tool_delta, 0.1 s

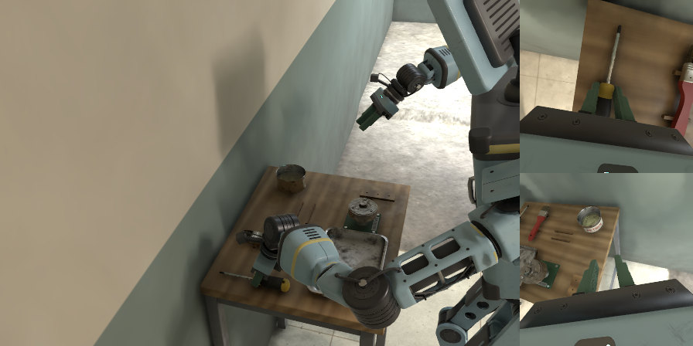R 279 872 1491, -71 70 -7, -9 1 100, 30. L -72 1031 981, -34 93 13, 36 0 93, 26. Base. Camera 1053, -4 57 82, 100 7 0

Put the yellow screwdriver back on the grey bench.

R500500500500500500500 L500500500500500500474 B500500500
